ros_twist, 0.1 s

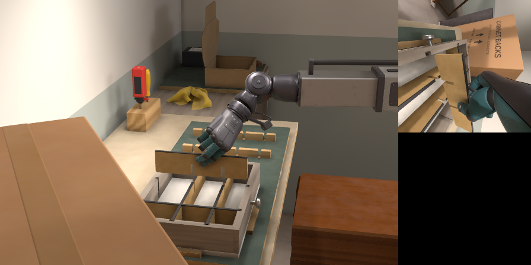R 808 -215 155, 59 -36 -72, 45 89 -7, 1, tips 15 41 122, 21 58 122, 5 56 122, -9 31 79, -18 32 71. Base. Camera 1246 1094 745, -29 -89 -35, -95 31 -1

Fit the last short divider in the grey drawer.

twist: {linear: {x: -0.006, y: 0.006, z: -0.035}, angular: {x: 0.00, y: 0.00, z: 0.00}}
gripper: {position: 0.000}
thumb: {thumb_x: 0.000, thumb_y: 0.000, thumb_z: 0.000}
index: {index_x: 0.000, index_y: 0.000, index_z: 0.000}
middle: {middle_x: 0.000, middle_y: 0.000, middle_z: 0.000}
ring: {ring_x: 0.000, ring_y: 0.000, ring_z: 0.000}
little: {little_x: 0.000, little_y: 0.000, little_z: 0.000}
cmd_vel: {linear: {x: 0.000, y: 0.000}, angular: {z: 0.00}}
